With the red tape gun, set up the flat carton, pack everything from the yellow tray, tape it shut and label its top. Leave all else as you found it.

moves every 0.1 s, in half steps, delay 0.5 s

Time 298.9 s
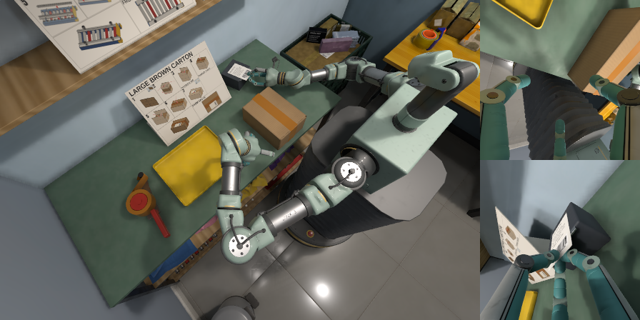C566 R506723468405514529512599493000t500491646i506503646m494504646e632708457 L510700347534588532473477594104t500560647i552470647m448470647e496661259

R554448476
R554442478
R552430482
R548418484498500498500
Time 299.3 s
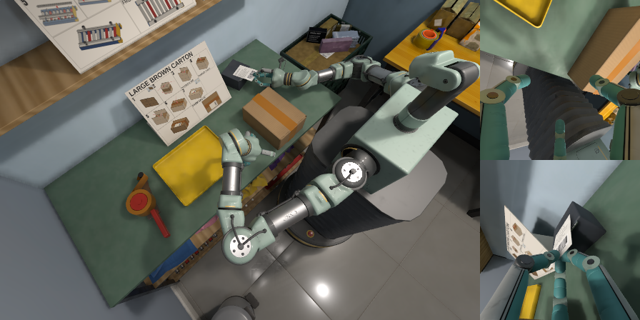C566 R514720463405514529512599493000t500491646i506503646m494504646e638708459 L511700347534588532474476593104t500560647i552470647m448470647e496661259

R542402486498498496500
R538396488496500494500
R526418490
R516450492
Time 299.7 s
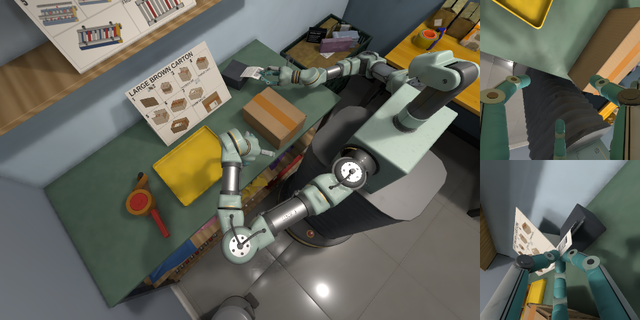C566 R522712459405514529512599493000t500491646i506503646m494504646e644705462 L511700347534588532473477594104t500560647i552470647m448470647e496661259

R508478496
hold
hold
hold
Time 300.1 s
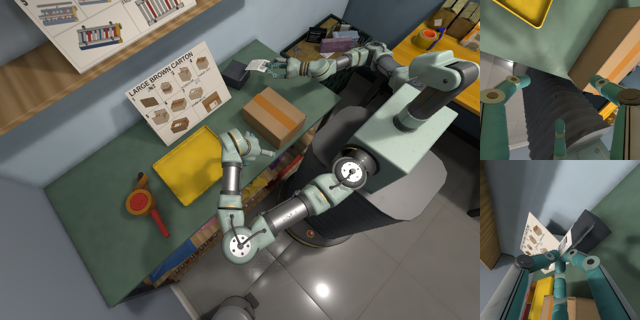C566 R528698457406516528514599491000t500491646i506503646m494504646e648696466 L511700347534588532473476593104t500560647i552470647m448470647e496661259

R532494512500506500500
R562490524500514500500
R588488534500522500500
R600486538500526500500
